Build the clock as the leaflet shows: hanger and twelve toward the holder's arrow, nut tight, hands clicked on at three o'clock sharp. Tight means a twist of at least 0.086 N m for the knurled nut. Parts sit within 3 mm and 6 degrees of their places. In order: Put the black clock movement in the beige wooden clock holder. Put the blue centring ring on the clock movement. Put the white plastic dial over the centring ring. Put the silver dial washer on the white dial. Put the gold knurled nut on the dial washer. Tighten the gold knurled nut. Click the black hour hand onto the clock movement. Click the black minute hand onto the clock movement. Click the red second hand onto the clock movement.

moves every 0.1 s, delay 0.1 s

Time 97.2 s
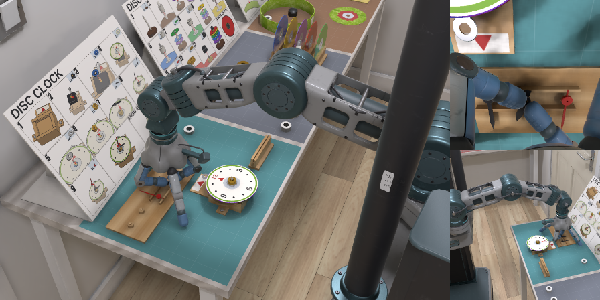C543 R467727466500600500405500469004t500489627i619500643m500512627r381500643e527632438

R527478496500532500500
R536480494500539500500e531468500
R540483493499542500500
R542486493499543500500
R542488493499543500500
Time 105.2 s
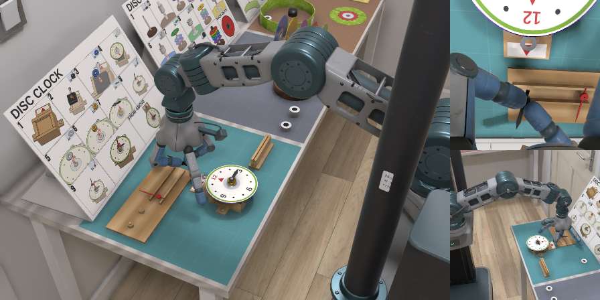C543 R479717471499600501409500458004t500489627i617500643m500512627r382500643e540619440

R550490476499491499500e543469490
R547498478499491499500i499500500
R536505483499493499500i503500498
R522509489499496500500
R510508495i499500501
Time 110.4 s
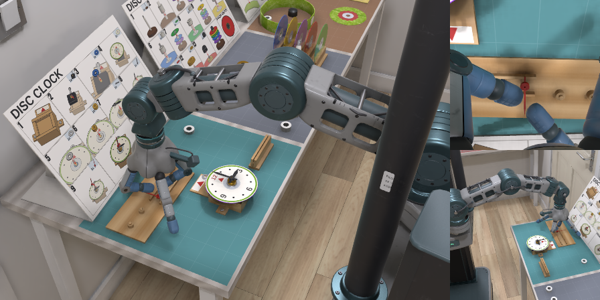C543 R461724456501600500407500464013t500484627i624500638m500516627r376500638e523632432

R501515500
R501513500
R500510501
R500506500
hold
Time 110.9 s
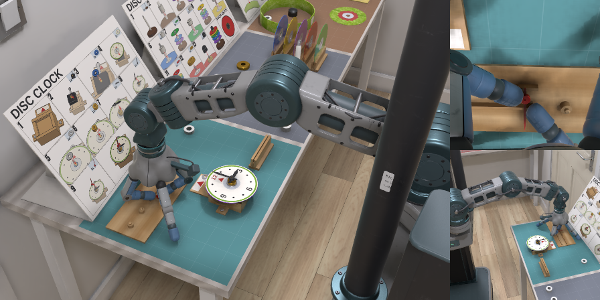C543 R461730456501600500407500464013t500484627i624500638m500516627r376500638e522635432

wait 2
Rt500502501m500498500
Rt500505500m500495500
hold
Rt500505500m500495500
Rt500500499m500499499
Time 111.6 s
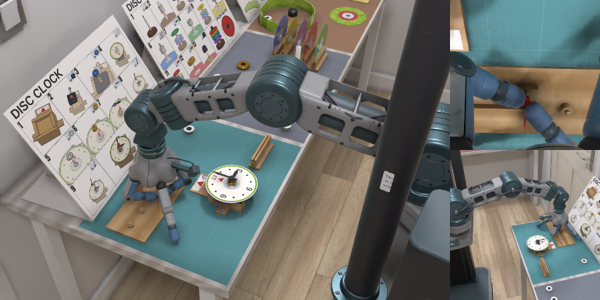C543 R461730456500600500407500464006t500488627i624500638m500512627r376500638e522635432

Ri498500502m500499498r502500502
Ri497500503r503500503
Ri496500503r504500504
Rt500501500i497500503
hold
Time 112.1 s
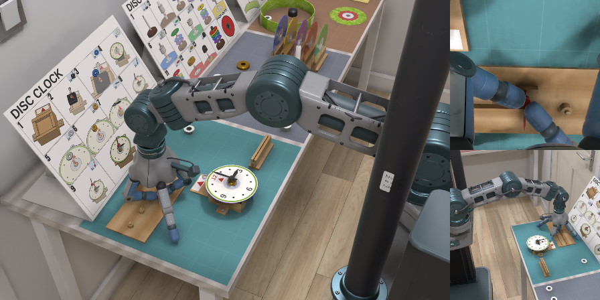C543 R461730456501600500407500464006t500487627i620500641m500512627r379500641e522635432

Ri495500504r502500501
Ri498500502
R501494500
R502486501i499500501r505500504
R513480502i500500499r504500503
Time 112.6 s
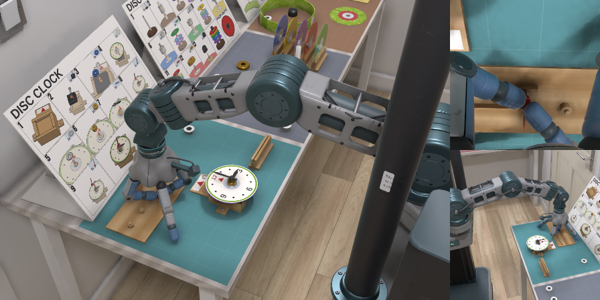C543 R461729456501600500407500464005t500488627i618500643m500512626r381500642e522634432

R527478502i501500499
R535480503500501500500t500504501i506500494m500496501r492500494
R523488502
R508497500t500504500m500496501
Rt500501500m500499500
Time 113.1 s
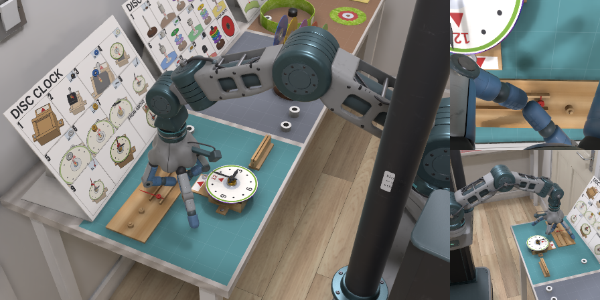C543 R473720457500600500406500465000t500491628i622500640m500509627r379500641e533622434

R500500500500500500500t500501499i500500501m500499499r501500501
Ri498500502m500499499r503500503
Ri497500503r504500503
Rt500501499i493500506r503500503
R497500500i495500504
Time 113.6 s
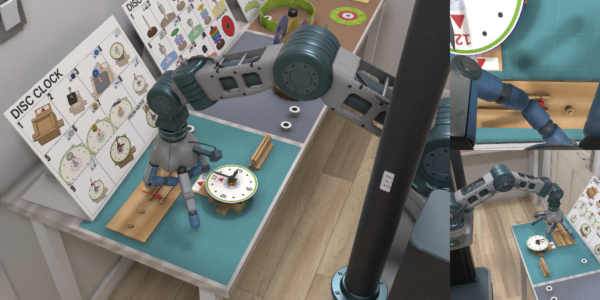C543 R472720457500600500407500464000t500492628i621500640m500508627r379500641e533622434

R492502499t500498500i499500501m500502500r499500499
R485504498500501500500t500494500i504500496m500506500r497500497
R478505498t500492500i506500495m500507500r496500496
R477505498500501500500t500494500m500506500
R481504498
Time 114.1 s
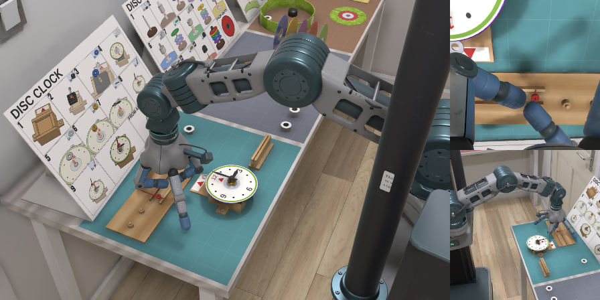C543 R465721456500600500406500465009t500486627i622500640m500514627r377500639e526628433

R488503499i501500499
R495501499
hold
hold
hold
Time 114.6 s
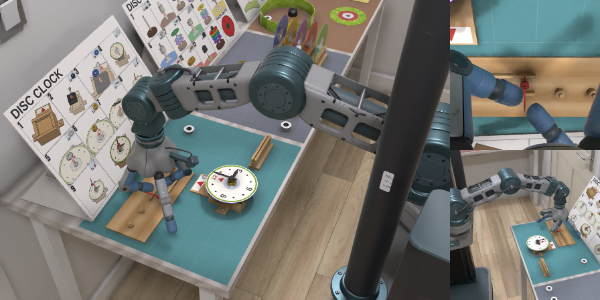C543 R461722456500600500406500466013t500484627i624500638m500516627r376500638e523630432

R500508500
R500515500
R500518500
R500515501
R501509501
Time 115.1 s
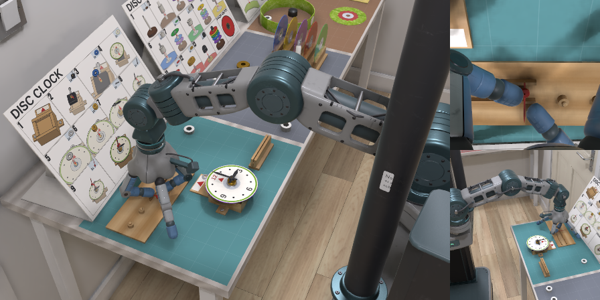C543 R461728456500600500406500466013t500484627i624500638m500516627r376500638e522634432

hold
hold
Rt500505500m500495500
hold
Rm500495500
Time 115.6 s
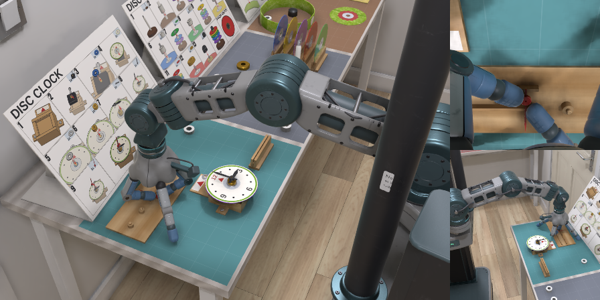C543 R461730456500600500406500466009t500486627i624500638m500514627r376500638e522634433

Rt500501500m500499500
Rt500500499i498500502m500499498r502500502
Ri495500504r504500504
R500500500500501500500i494500505r505500504
Rt500501500i494500505m500498499r507500505
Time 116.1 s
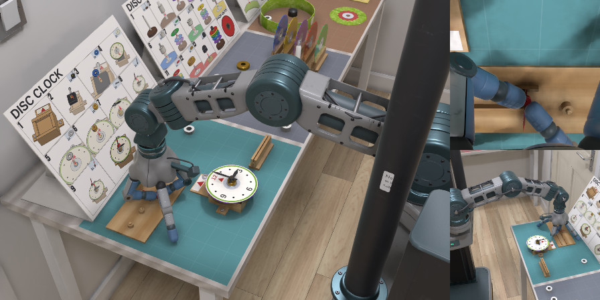C543 R461730456500600500406500466006t500488627i620500641m500513627r379500641e522634433

hold
Ri496500503r504500503
Rr501500502
R500499500
R501492500r502500502
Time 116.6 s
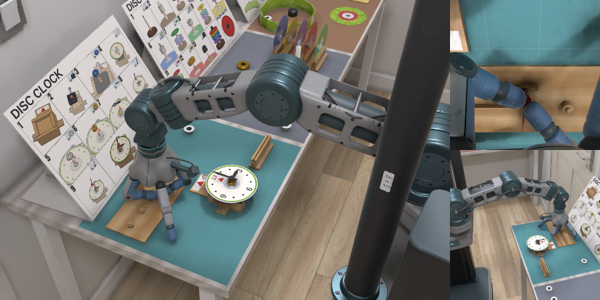C543 R461729456500600500406500467004t500488627i617500644m500511627r383500644e522634432

R504485500r501500501
R517479501i499500501r499500499
R531477503t500501499r499500499
R542479505r498500498
R547482505
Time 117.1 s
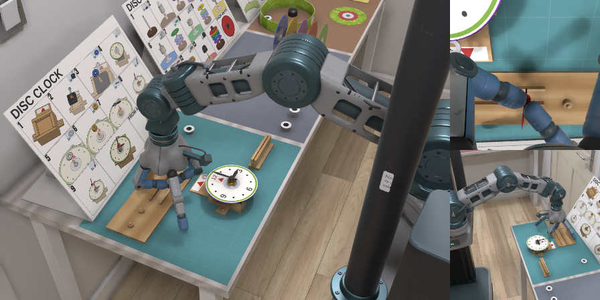C543 R472720457499600501406500467004t500488627i615500646m500511627r383500644e533622434

R549485504r501500501
R549488504t500501500r503500502
R547492505
R543495505r501500500
R533501503r501500500
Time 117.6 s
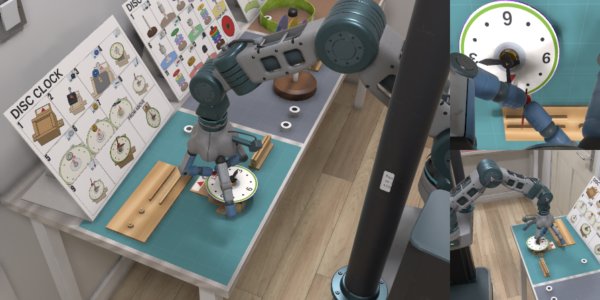C543 R495714460499600501406500467004t500489627i615500646m500511627r385500646e549610436

R521505501
R509505501
hold
hold
R500500499
R500500499500499500500
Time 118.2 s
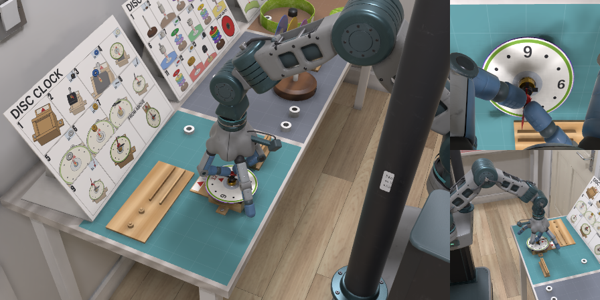C543 R503716461500600500406500467004t500489628i615500646m500511627r386500646e555607436

R500501499502494500500
R499503499504490499500
R499505499503493499500
R500505500
R501504500
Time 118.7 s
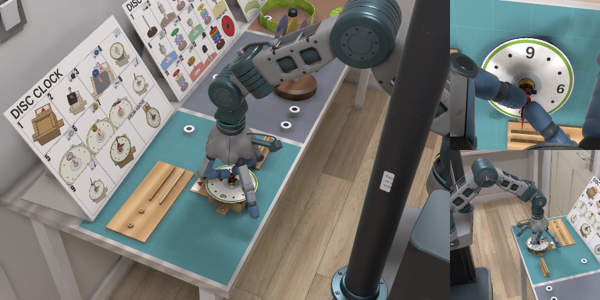C543 R502717460501600504409502458004t500489627i615500646m500511627r386500646e554607435

R500500500
hold
hold
hold
R500500500
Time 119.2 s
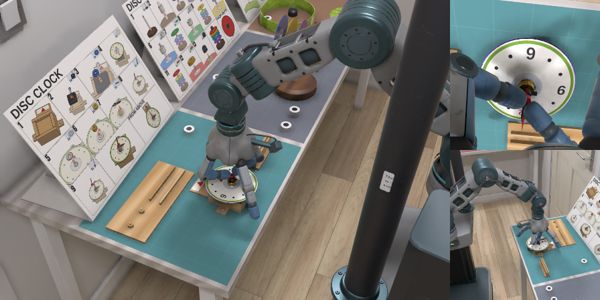C543 R502717460501600504409502458004t500489627i615500646m500512627r386500646e554607435

hold
hold
R501501501
R501501502
R500501502
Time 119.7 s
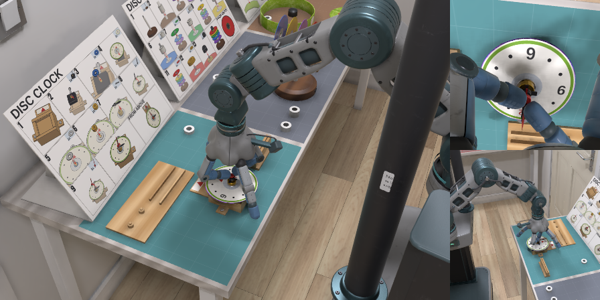C543 R502717460501600504409502458004t500489627i615500646m500512627r386500646e554607435

R498500501
R498500499t500501499
hold
R499500498
R499500498
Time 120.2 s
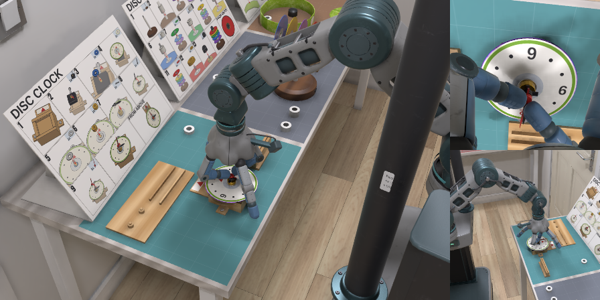C543 R502717461501600504409502458004t500489627i615500646m500511627r386500646e554608435

R500500498
R501500498
hold
R502500499
R502500500
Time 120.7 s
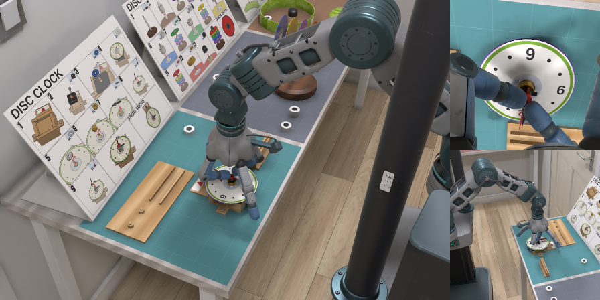C543 R502717460501600504409502458004t500489627i615500646m500512627r386500646e554607435

hold
R501500501
R500500501
hold
R499500500
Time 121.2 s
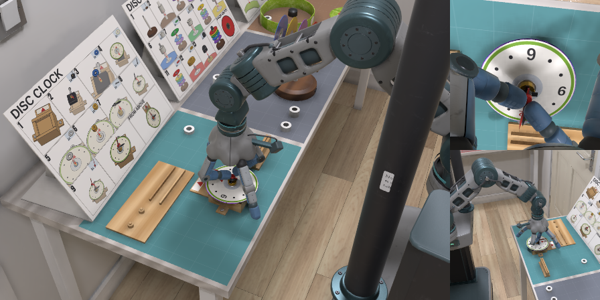C543 R503717460501600504409502458004t500489627i615500646m500512627r386500646e554607435

R499500500
hold
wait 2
R500500500501498500500
R500500500501495500500
R500500500500494500500
